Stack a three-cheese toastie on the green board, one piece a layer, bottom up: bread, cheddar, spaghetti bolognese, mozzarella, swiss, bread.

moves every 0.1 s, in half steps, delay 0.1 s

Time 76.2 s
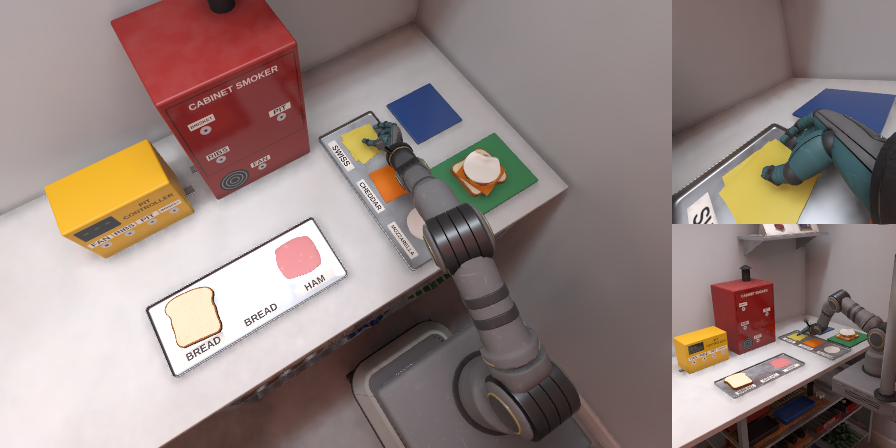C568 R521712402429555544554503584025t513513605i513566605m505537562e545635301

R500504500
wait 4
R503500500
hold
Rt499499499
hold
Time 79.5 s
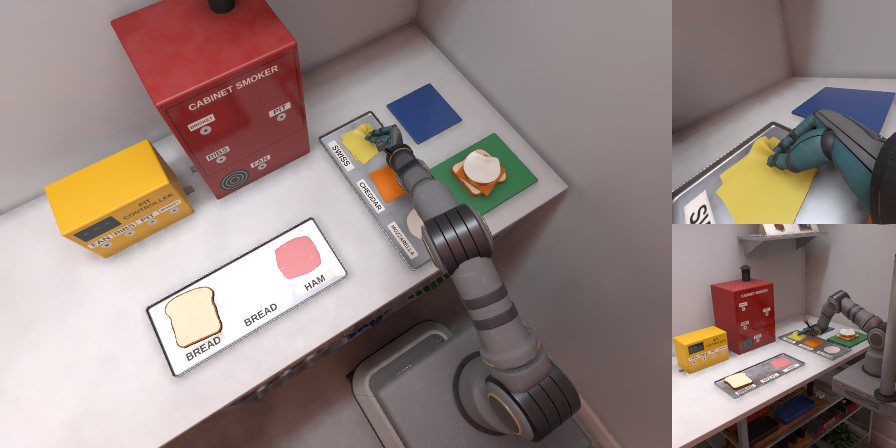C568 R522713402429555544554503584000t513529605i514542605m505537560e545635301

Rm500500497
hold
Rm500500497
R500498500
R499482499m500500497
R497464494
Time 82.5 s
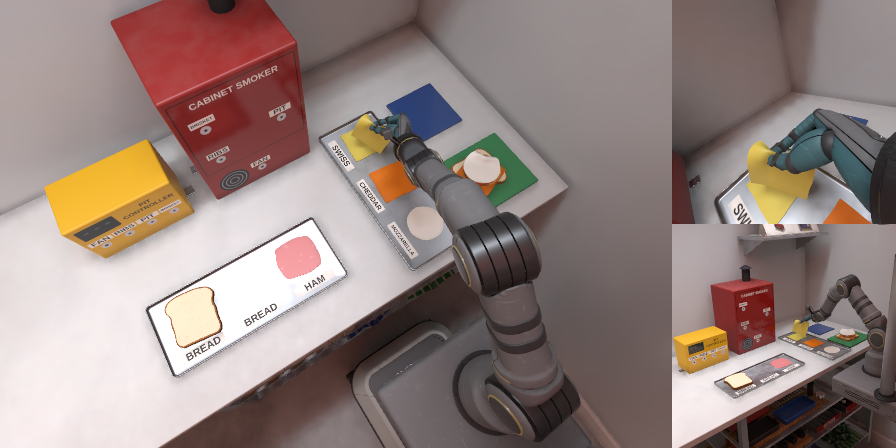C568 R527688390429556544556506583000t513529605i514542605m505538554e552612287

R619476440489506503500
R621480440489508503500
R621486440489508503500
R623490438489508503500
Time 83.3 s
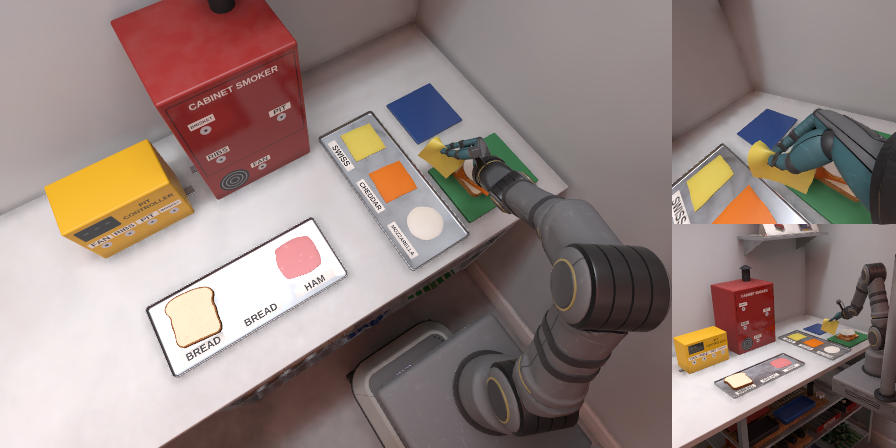C568 R567684370431559543562517576000t513529605i514542605m505538554e574600274

R613512459490506502500
R591524485
R570534512499504499500
R553538534507502495500
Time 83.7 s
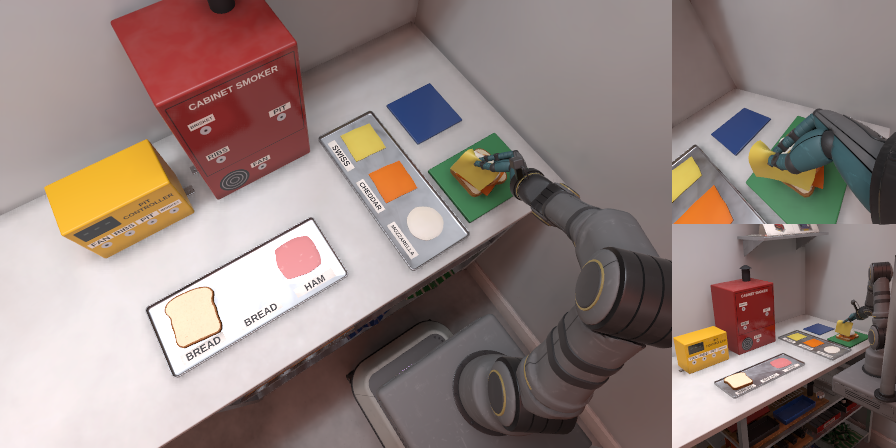C568 R582686366432560542564521574000t513529605i514542605m505538554e577599273

R545540543514502491500e502536566
R539540543518500486500
R535542539520500483500
R530542532520502483500
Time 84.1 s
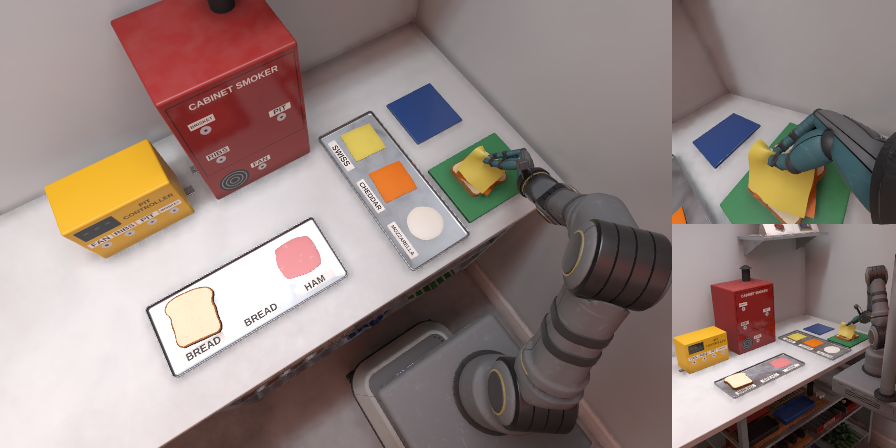C568 R589693372435560547565513575000t513529605i514542605m505538554e579604283

R524540527519502485500
R515528516
R508514510
R503504503503500497500
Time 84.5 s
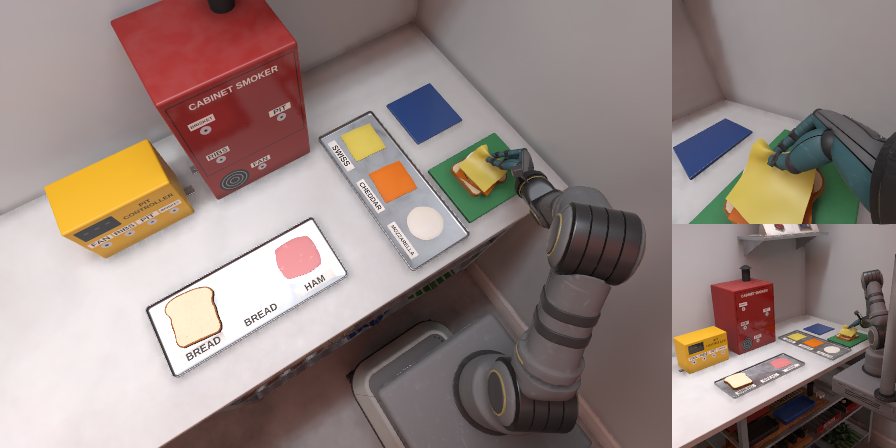C568 R593699377439560553566501575000t513529605i514542605m505538554e578611291

R500502500501500499500
R500500500
hold
Rt500509498i501494498m500500501
R499496501t500499499i500505501m500499504
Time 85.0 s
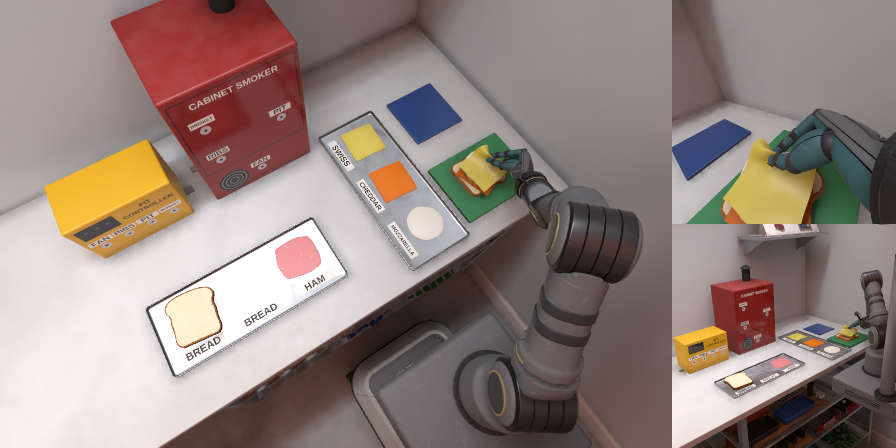C568 R593699377440560553566500575000t513529605i514542605m505538554e578611292

R499494501t500488500i499519501m500500505
R499494501t500484499i498525501m500500505
R501484501i499520498m500500505
R504468504i500510498m500500502
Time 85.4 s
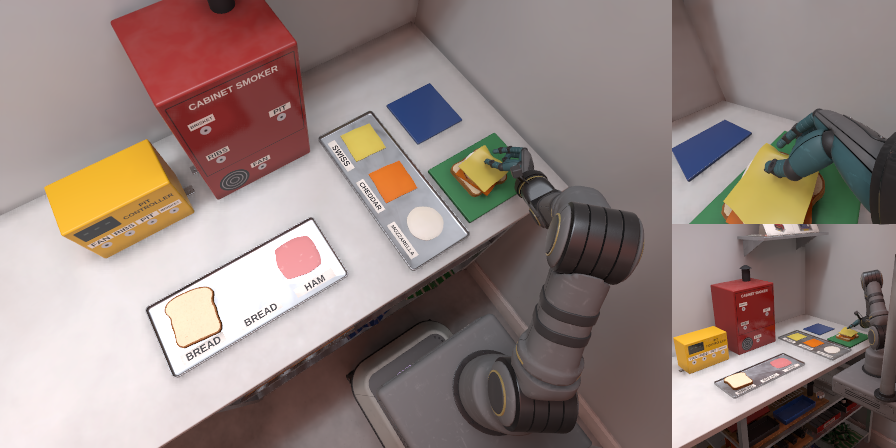C568 R593698377440560553566500575018t513518605i513560607m505537559e578611292

R503448503m500500502
R497428500500498500500t500499500
R474426487499494501500
R443440470499488501500
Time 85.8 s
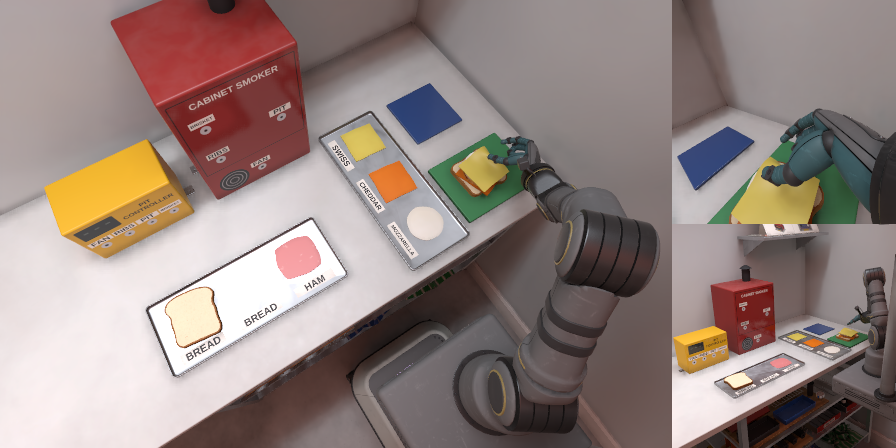C568 R593690377440560553566500575026t513513604i513566605m505537562e579607287

R411464455497480503500
R394486445497476503500
R382498440497472503500
R379504440496470504500
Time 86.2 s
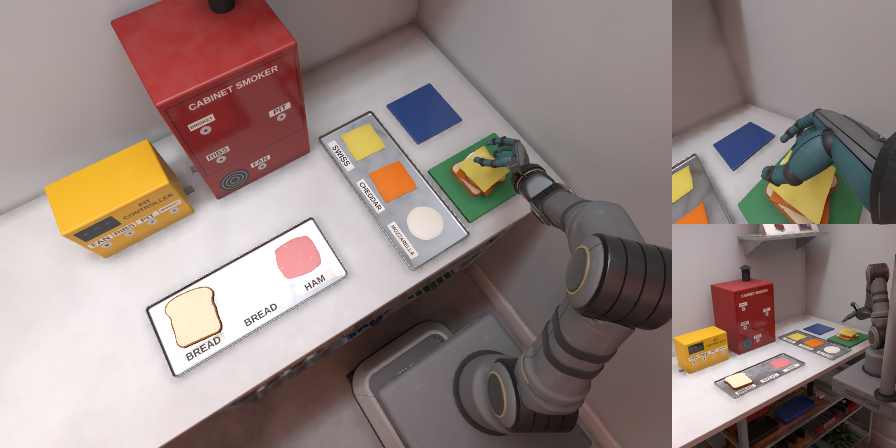C568 R579684370434560546558502582026t513513605i513566605m505537562e577601277

R378506438496470504500
R378506438496470504500
R378506438497472503500
R378506438496472502500
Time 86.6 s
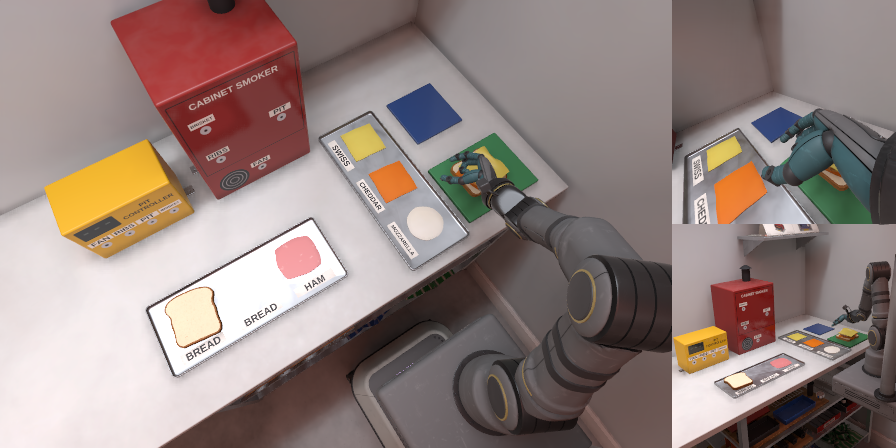C568 R559685359426559533543504590026t513513605i513566605m505537562e574598271

R379506440494472503500
R379506440494470503500
R379506440494470503500
R378506438496470502500
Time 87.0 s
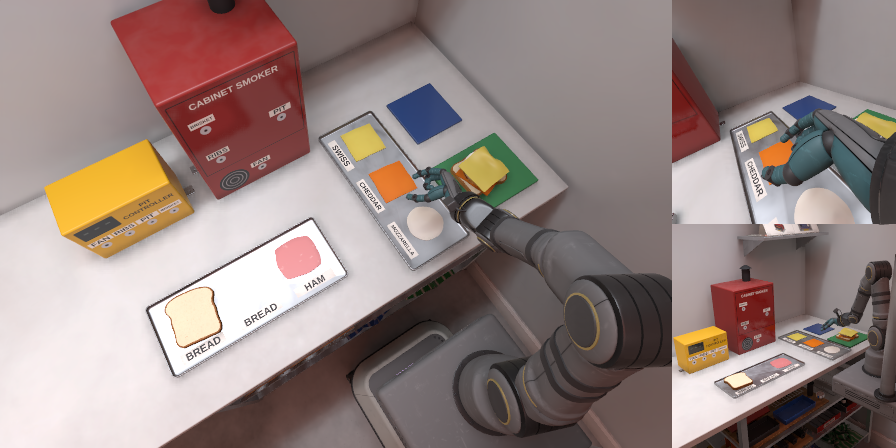C568 R539686348421558519529507596026t513513605i513566605m505537562e572597266

R378506438496472502500
R378506438496472502500
R378506438496472502500
R378506438494470503500
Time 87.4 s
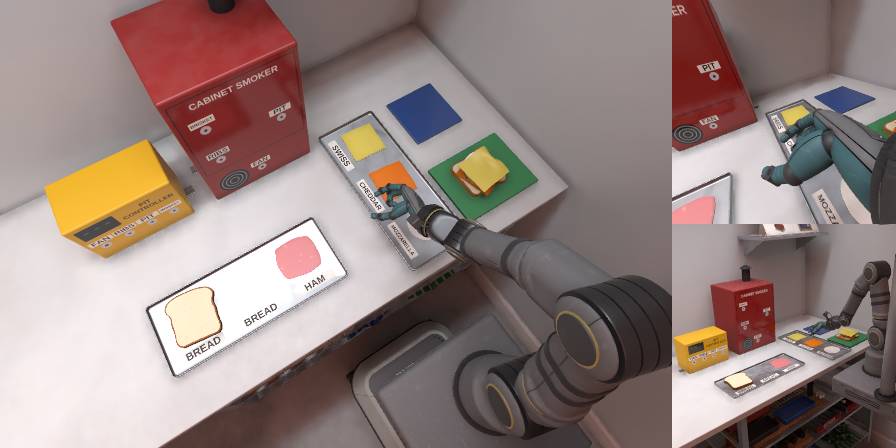C568 R516687336419558503511510599026t513513605i513566605m505537562e568597264

R378506438494470503500
R378504438496472502500
R379504437496472502500
R379504437494472500500
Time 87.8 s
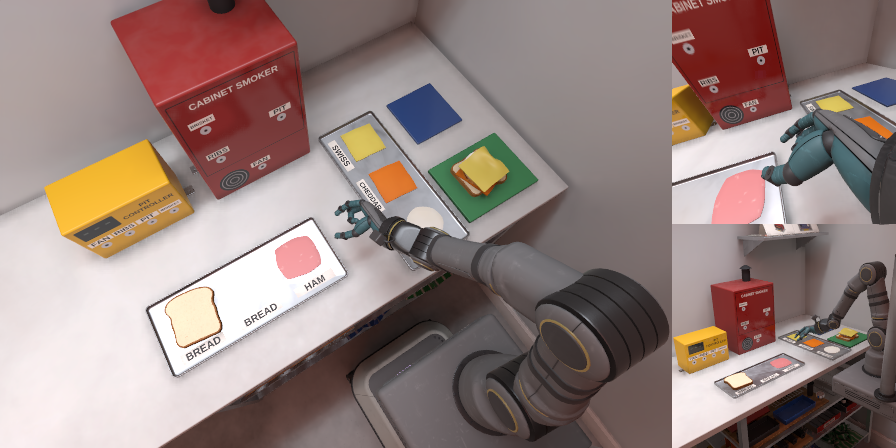C568 R498688327419557490497512599026t513513605i513566605m505537562e565597265

R379506437494472500500
R378506438494472500500
R378506438494470500500
R378506438494470500500e450522520
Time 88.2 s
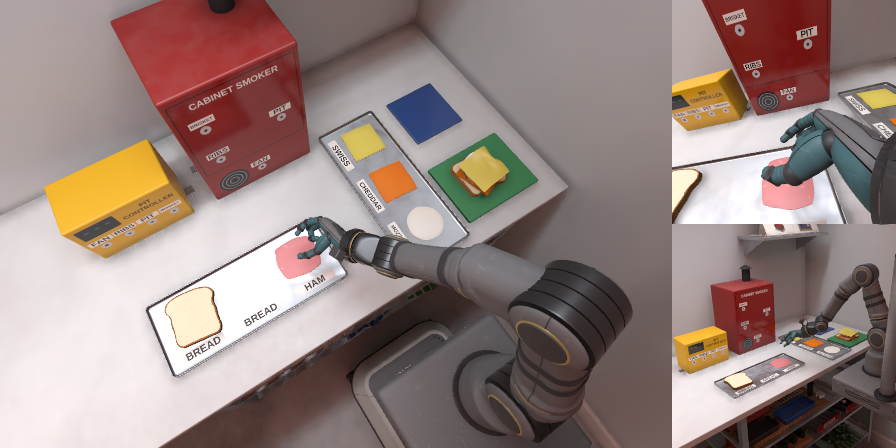C568 R478689316421557476481515597026t513513605i513566605m505537562e559599268

R381504438494472500500e450526520
R384504441496474499500
R398504449497478500500
R423502460497482500500
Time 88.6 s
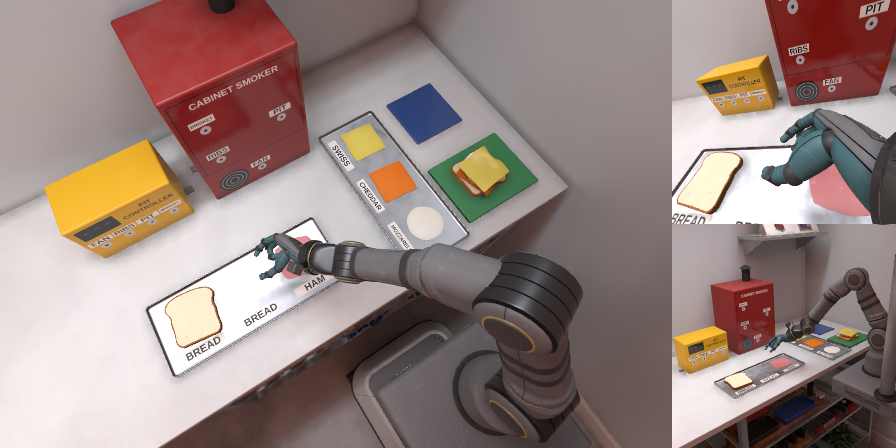C568 R459690305427556462466518592026t513513605i513566605m505537562e551603272

R445502472497486500500
R462500479
R475500489500494500500
R487500494
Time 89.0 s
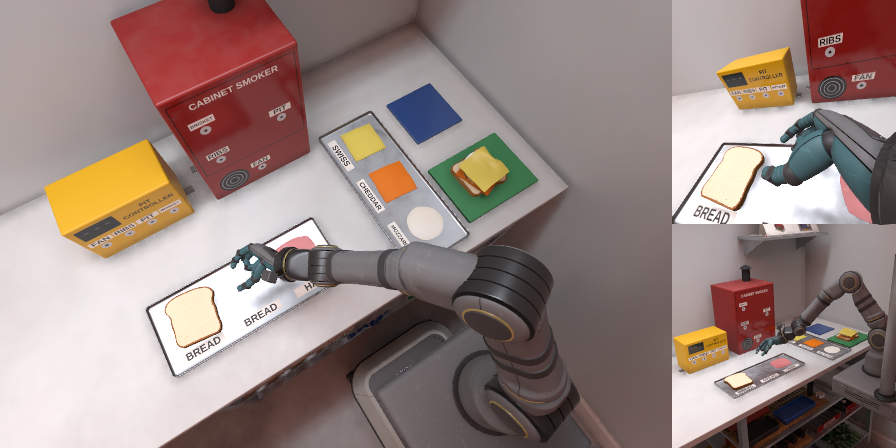C568 R449690300430556456459519589026t513513605i513566605m505537562e547607275

hold
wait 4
R501498501
R503498503
hold
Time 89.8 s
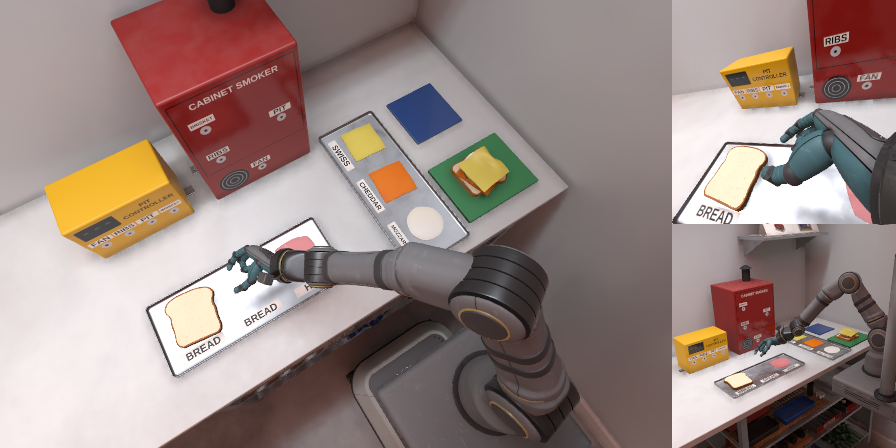C568 R448690299430556455458519589026t513513605i513566605m505537562e546607275

hold
hold
R483506498
R461512492
R431524487
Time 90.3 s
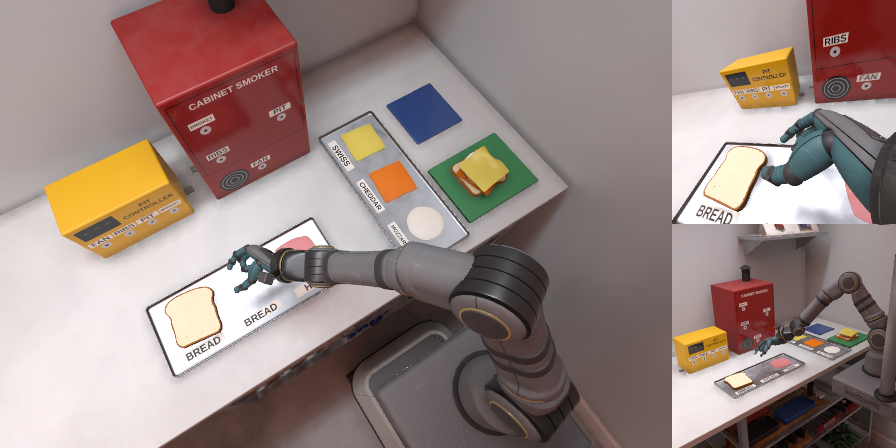C568 R448690299430556455458519589026t513513605i513566605m505537562e546608275

R410532481
R394540477499500501500
R388544477
R400552480
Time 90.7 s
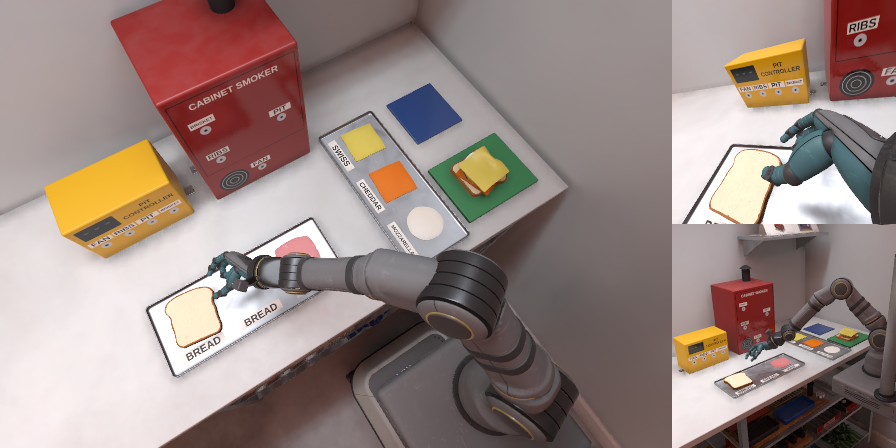C568 R435695296430556455458519589026t513513605i513566605m505537562e536615275

R418558483500500500500
R447562487
R473560492
R490550496e471536487
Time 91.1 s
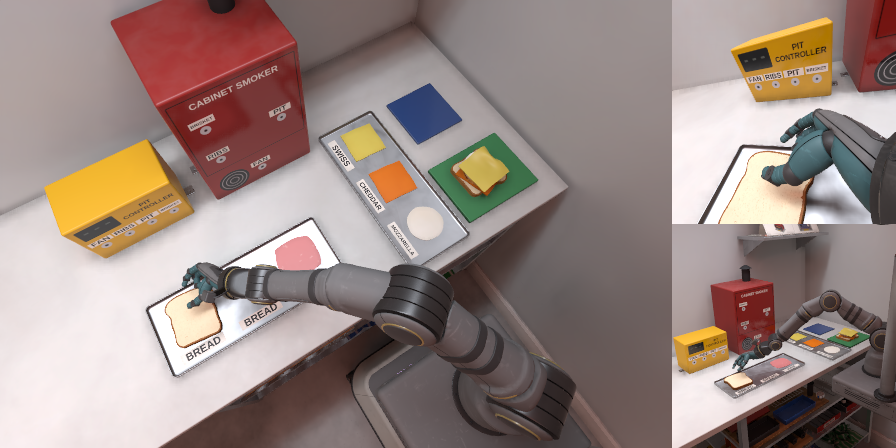C568 R420704293431556454457519588026t513513605i513566605m505537562e525627275

R497538500
R500522500
hold
R501502501
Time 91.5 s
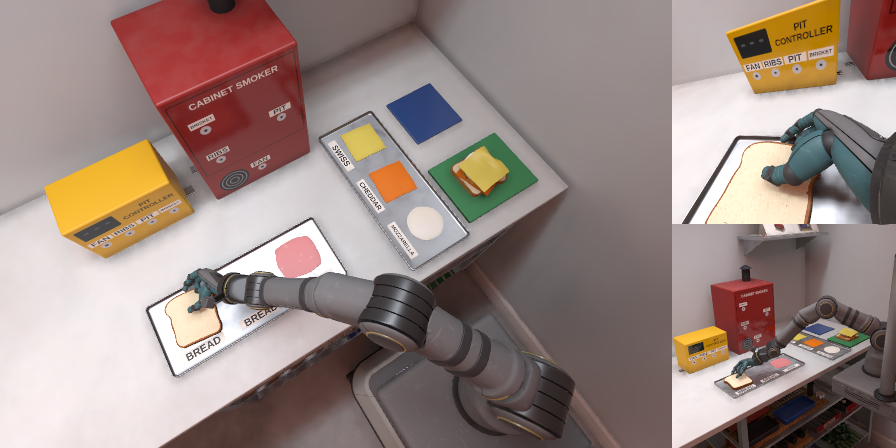C568 R419711293431556454457519588026t513513605i513566605m505537562e521632273

Ri499500501
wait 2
Rt500505500i500495500
Ri500494500
Rt500505500i500493500
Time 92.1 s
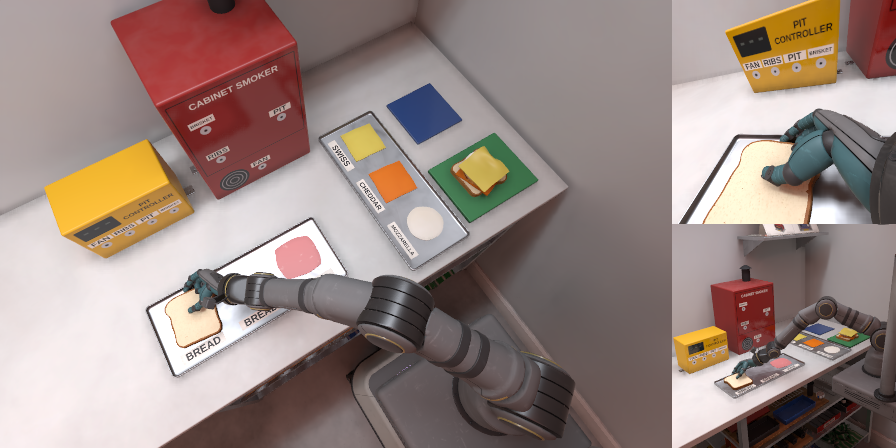C568 R419712293430556455458519589025t513513605i513564606m505537562e521632273

Rt500505500i500493500
Ri500493500
Rt499505500i500492500
Rt500505500i501492500
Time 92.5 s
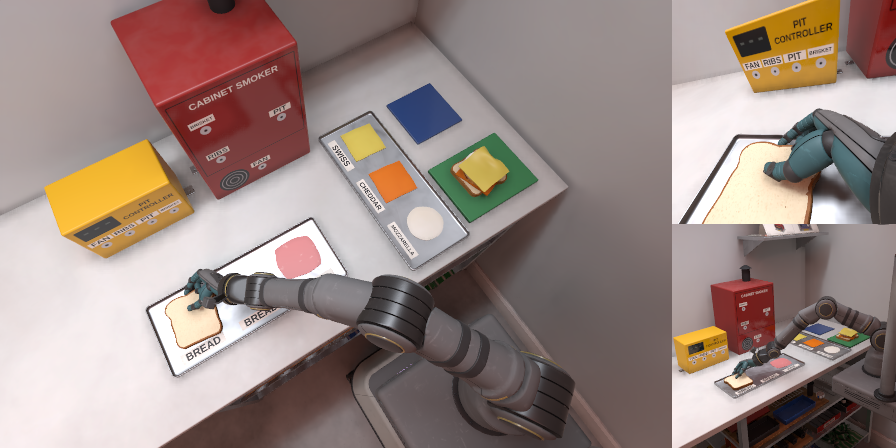C568 R419712293430556455458519589015t513519605i513557606m505537562e521632273

Rt500505500i501491499
Rt500505500i501491499
Rt500506500i501492499
Rt500506500i501493499
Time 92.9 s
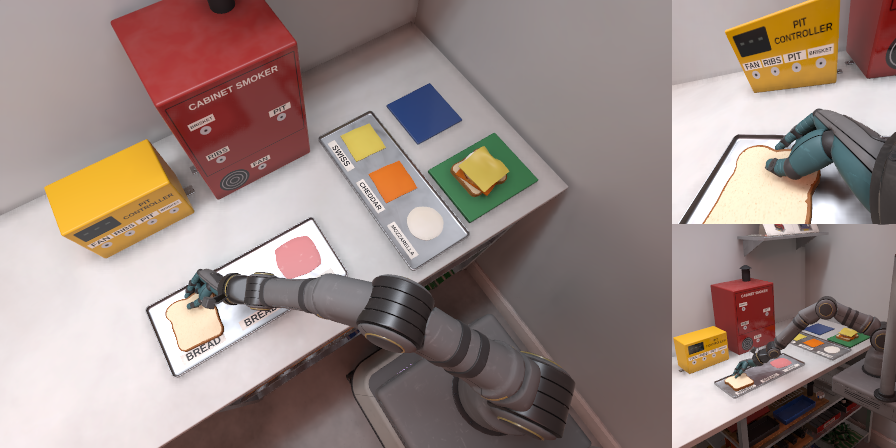C568 R419712293430556455458519589006t513523605i513548606m505537562e521632273

Rt499507499i501494498
Rt499507499i501494498
Rt500507499
Rt500507499
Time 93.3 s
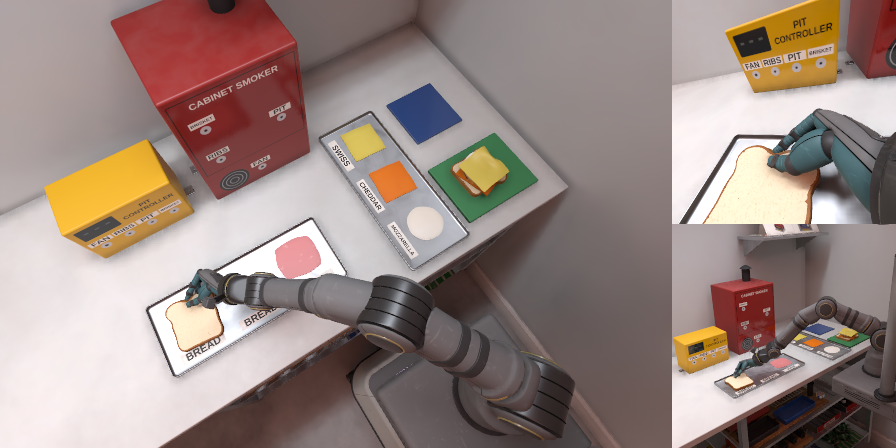C568 R419712293430556455458519589000t513528605i514543605m505537562e521632273

Rt500503499i500499500
Rt500507498i500496499m500499499
Rm500499498
Ri501494498m500500497
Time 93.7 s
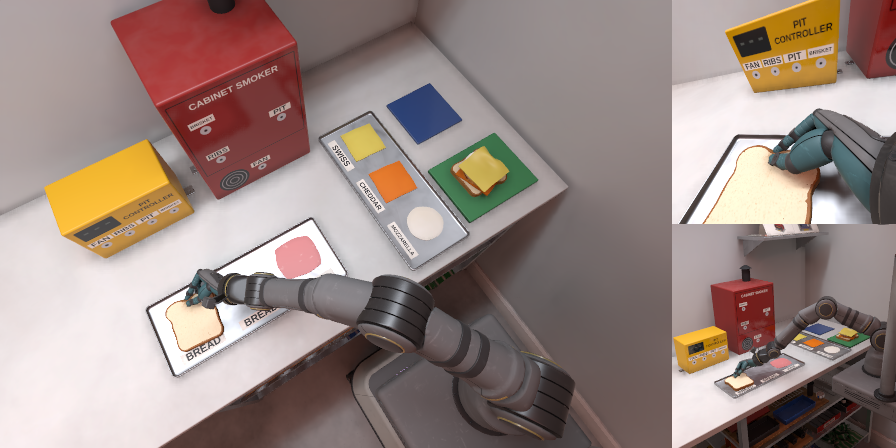C568 R419712293430556455458519589000t513530605i514544606m505537561e521632273

Rm500500497
hold
Rm500500498
R503490500
R503472497499500501500
R505452494
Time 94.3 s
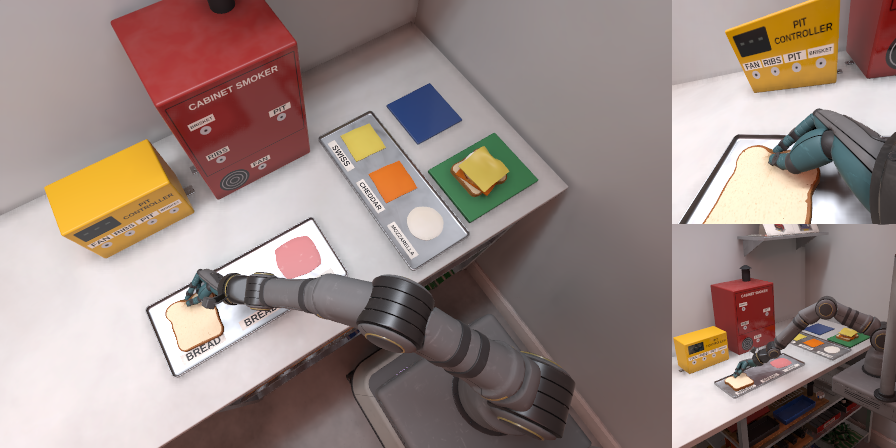C568 R419712293430556455458519589000t513530605i514543606m505537557e521632273

R507440493497500503500
R508430488499500504500
R509424484497500506500
R510416480496500507500
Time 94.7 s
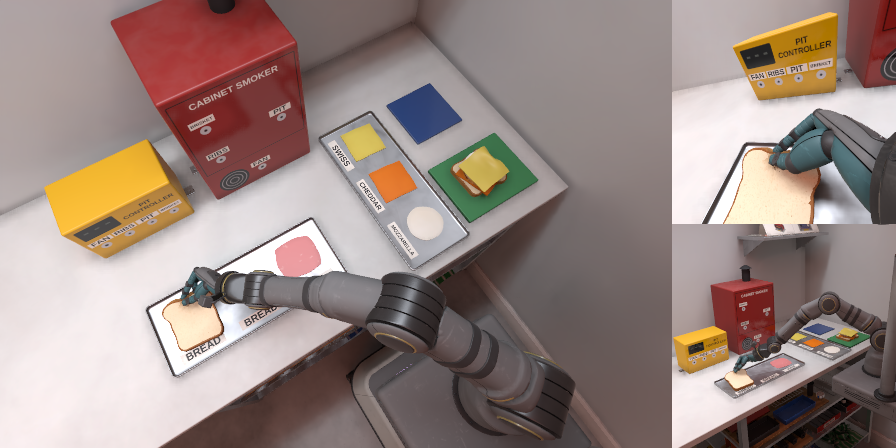C568 R419703291430554454458519588000t512530605i514543606m505537557e524626272

R513412477495500506500
R514416475495498506500
R514424478496498507500
R510442482
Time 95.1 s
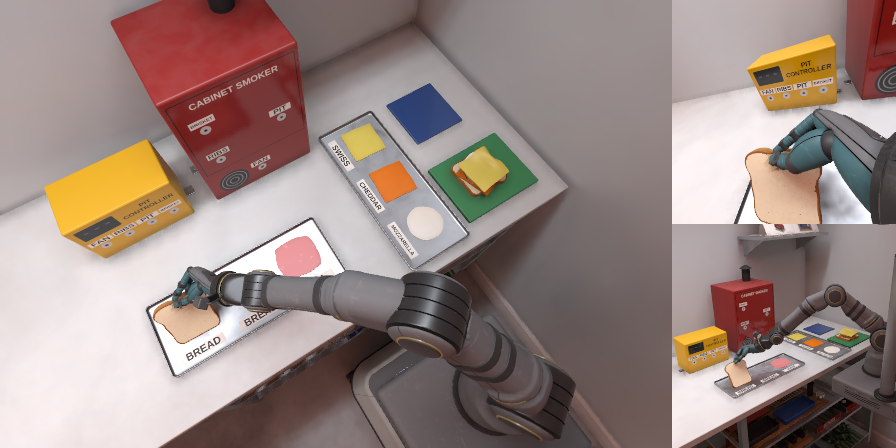C568 R421689288428551453457520588000t512530605i514543606m505537557e530618270

hold
R504484496499500501500
hold
hold
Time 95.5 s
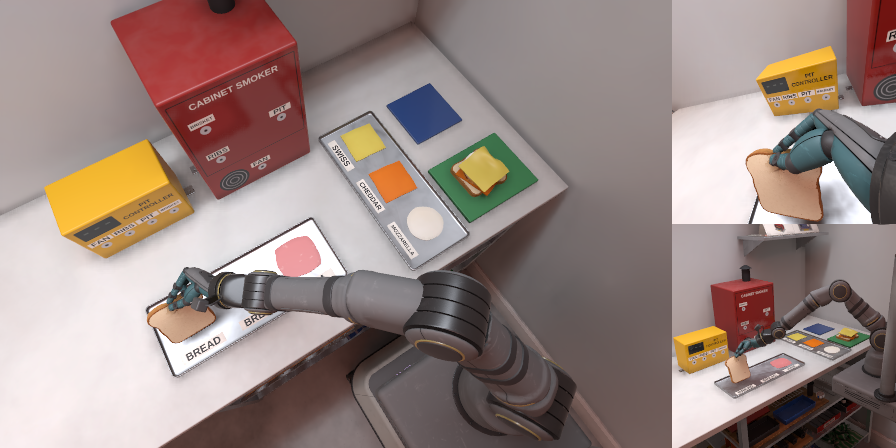C568 R422682285427548452456520588000t512530605i514543606m505537557e533614269

hold
hold
hold
hold
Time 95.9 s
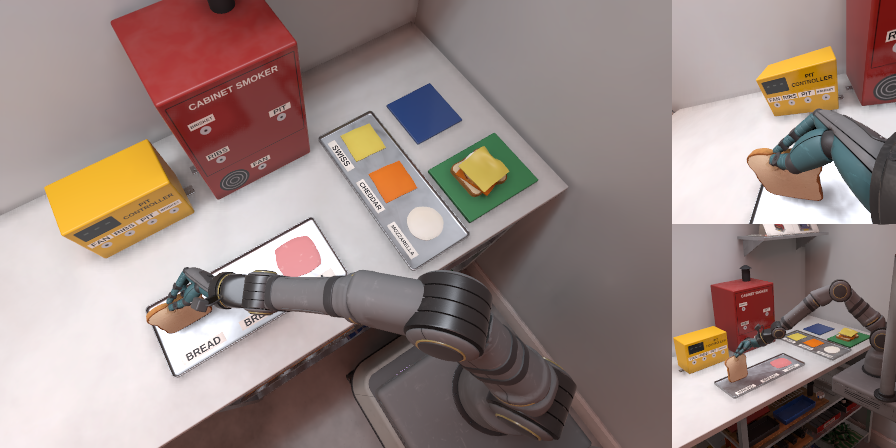C568 R422682285427548452456520588000t512530605i514543606m505537557e533614269

hold
hold
hold
hold
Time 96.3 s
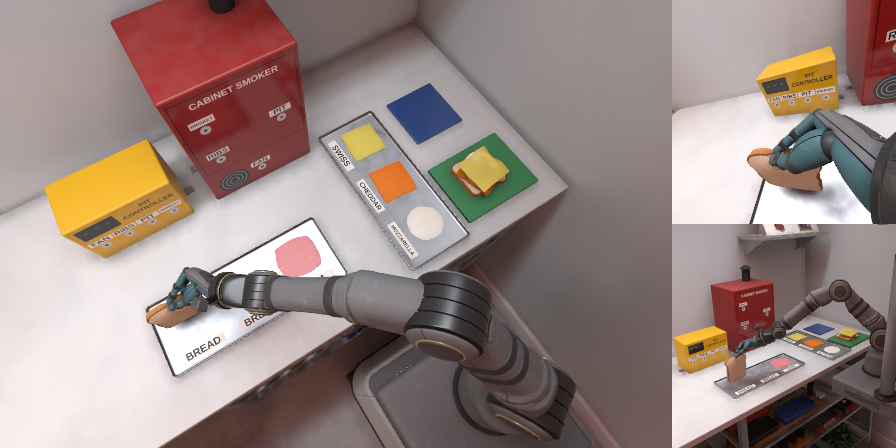C568 R422682285427548452456520588000t512530605i514543606m505537557e533614269

hold
hold
hold
hold
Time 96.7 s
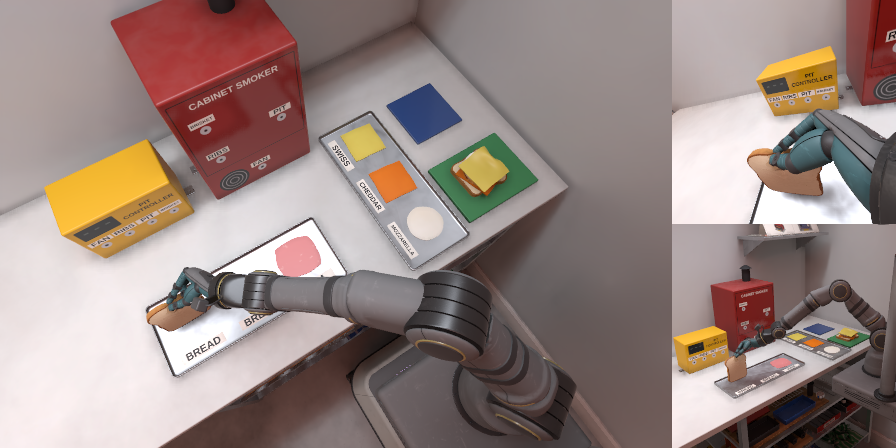C568 R422682285427548452456520588000t512530605i514543606m505537557e533614270

hold
hold
hold
hold
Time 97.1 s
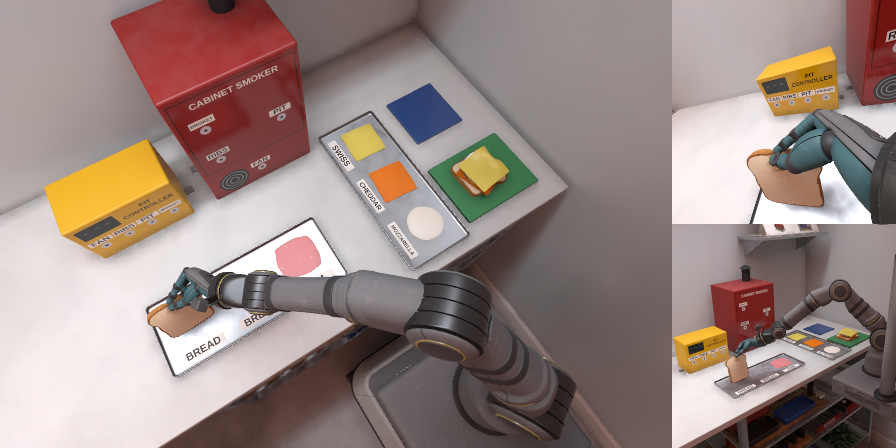C568 R422682285427548452456520588000t512530605i514543606m505537557e533614270

hold
hold
hold
hold
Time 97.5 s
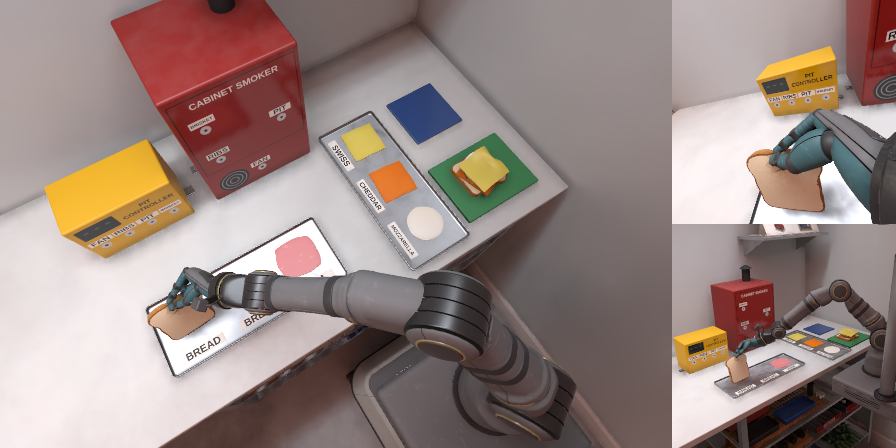C568 R422682285427548452456520588000t512530605i514543606m505537557e533614270

hold
hold
hold
hold
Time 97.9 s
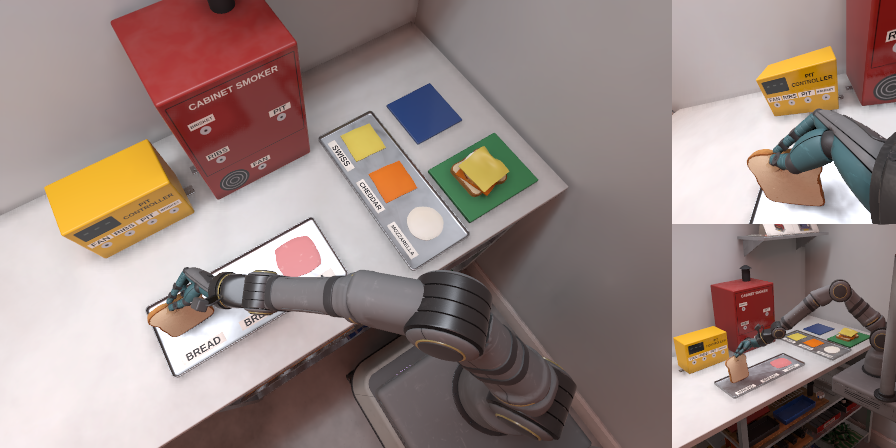C568 R422682285427548452456520588000t512530605i514543606m505537557e533614270

hold
hold
hold
hold
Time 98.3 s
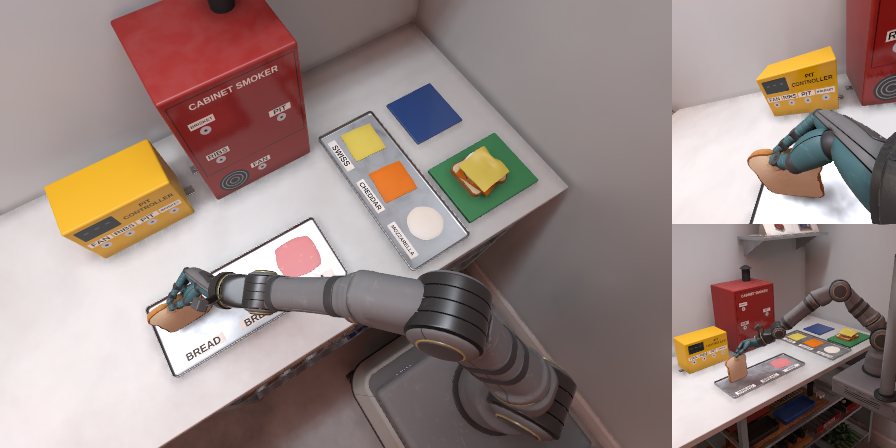C568 R422682285427548452456520588000t512530605i514543606m505537557e533614270

hold
hold
hold
hold
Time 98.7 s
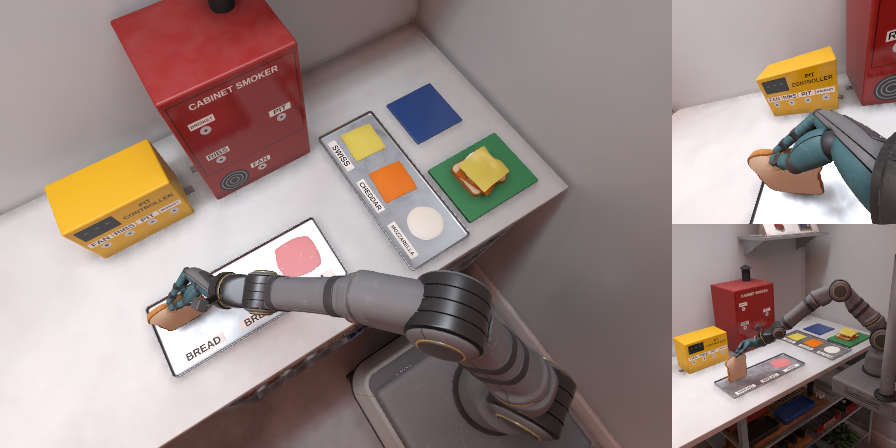C568 R422682285427548452456520588000t512530605i514543606m505537557e533614270

hold
hold
R518496516499506499500
R536492532499512499500
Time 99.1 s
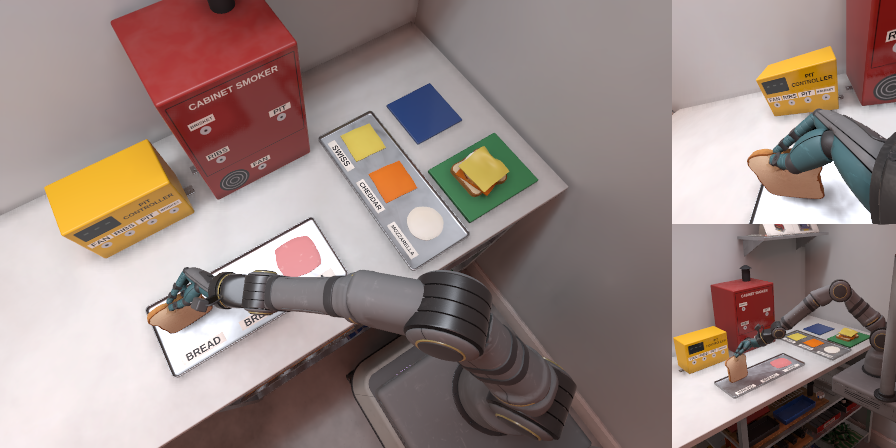C568 R422682285427548452456520588000t512530605i514543606m505537557e533614270

R561488555497522497500
R580484572498528496500
R594482587498534496500
R604482594497534494500
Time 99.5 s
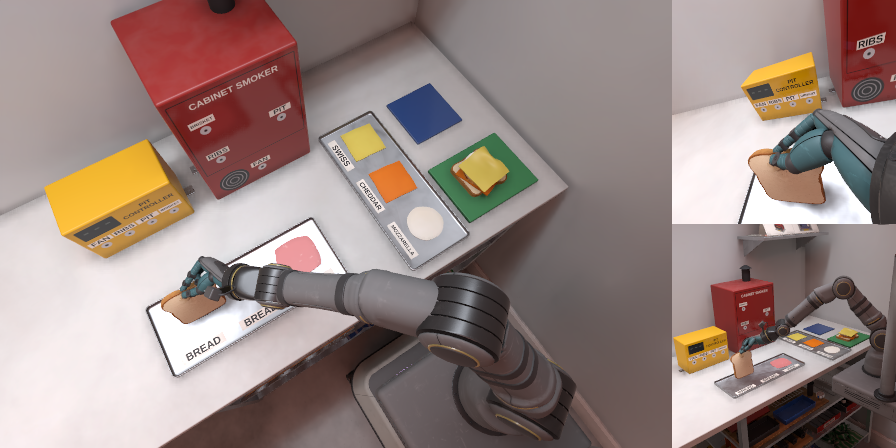C568 R430681292423549459465521591000t512531605i514543606m505537557e537609267

R607482596497534494500
R607484596497534494500
R607486594497534494500e542474484
R608488592497534494500
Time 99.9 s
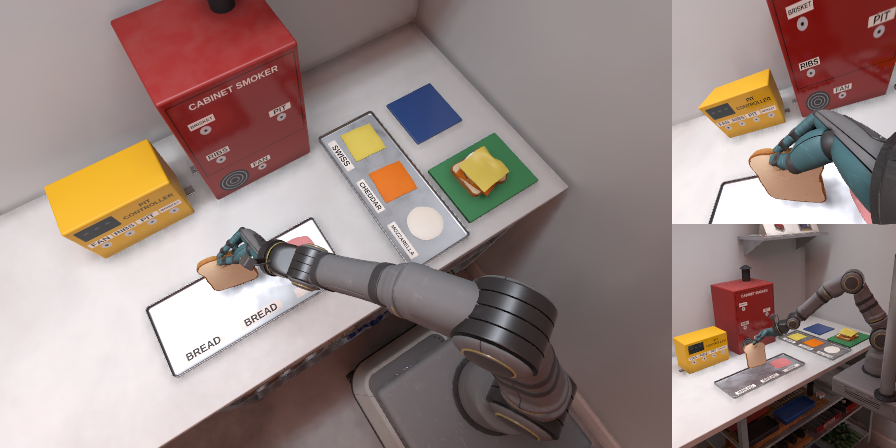C568 R446678308418550474484523596000t512531605i514543606m505537557e546603265

R609488591498532496500
R612490590497530497500
R614492589497528497500
R616494586496528496500
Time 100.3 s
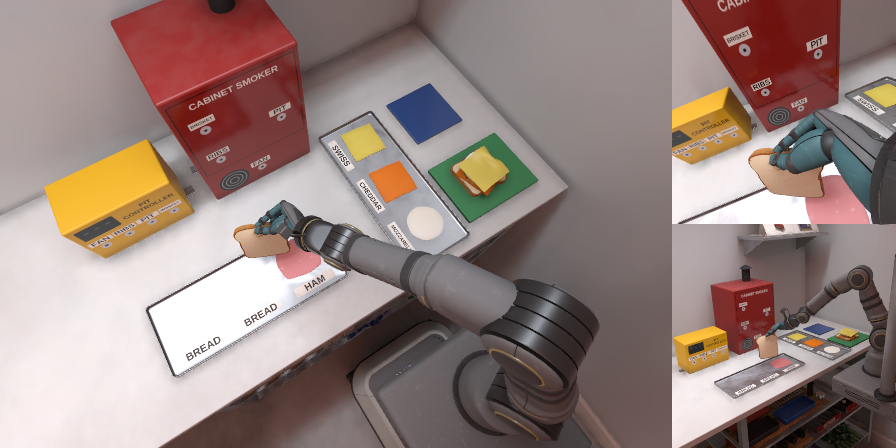C568 R464676324415552489502525597000t512531605i514543606m505537557e553600264

R618496582496528496500
R619498580496528496500
R620498576497528497500
R621498574497526497500
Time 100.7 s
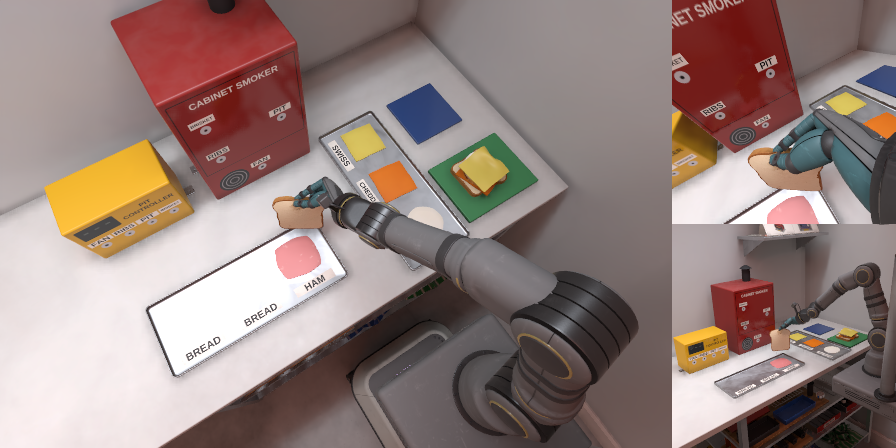C568 R485676340416554502520527594000t512531605i514543606m505537557e562598265

R624498569497526497500
R627498566497526497500
R629498563497526497500
R629498560497526497500e528498501
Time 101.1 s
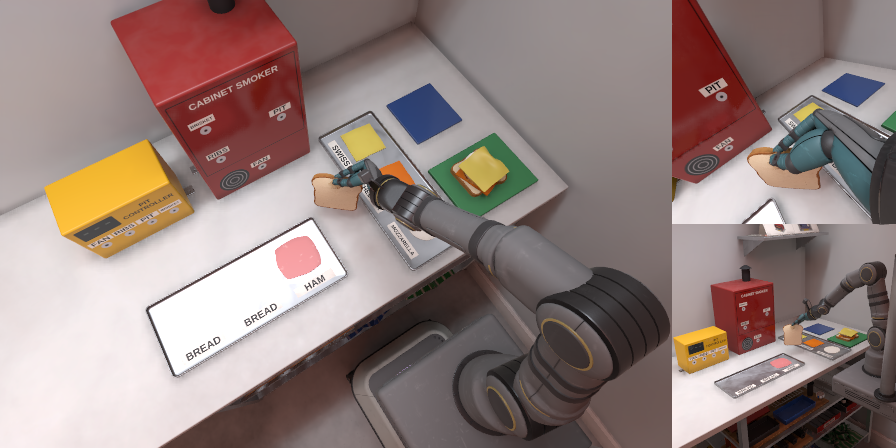C568 R506675351418555514534528590000t512531605i514543606m505537557e568597266

R632500557497526497500
R633500553496526499500
R636500547496526499500
R635498544496526499500
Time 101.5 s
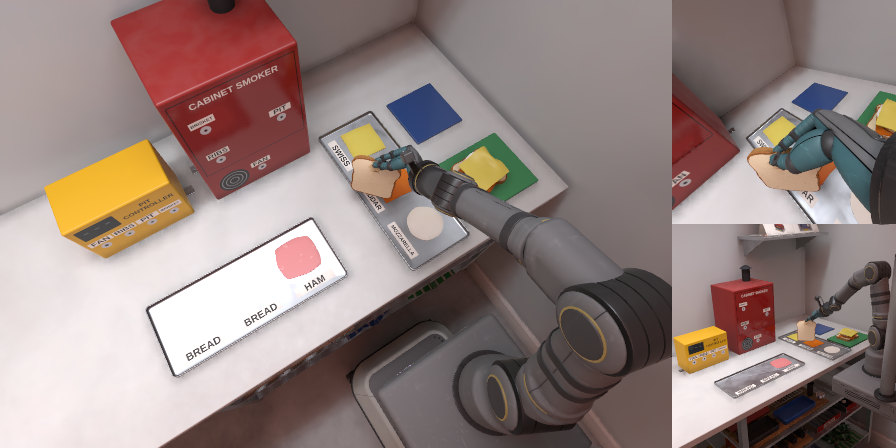C568 R525676360420556523545529584000t512531605i514543606m505537557e571597266

R637498540497528497500
R636498537496528496500
R638500535494530497500
R633500531496528499500
